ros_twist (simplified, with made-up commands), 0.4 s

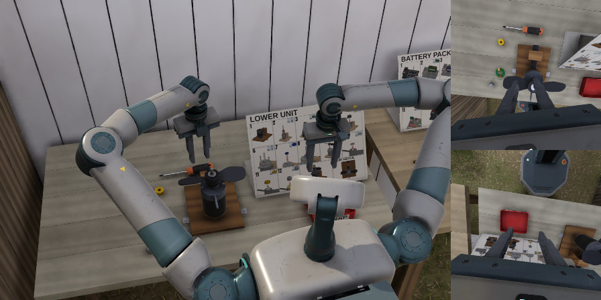R 455 -195 1108, 0 0 -100, 10 100 0, 66. L 597 156 1117, 1 1 -100, 16 -99 0, 38. Camera -557 356 2287, 69 -17 -70, -27 -96 -3

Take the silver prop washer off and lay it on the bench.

right_twist: {linear: {x: -0.001, y: -0.002, z: 0.000}, angular: {x: 0.00, y: 0.00, z: 0.00}}
right_gripper: {position: 0.066}
left_twist: {linear: {x: -0.040, y: -0.041, z: -0.104}, angular: {x: 0.00, y: 0.00, z: -0.10}}
left_gripper: {position: 0.038}
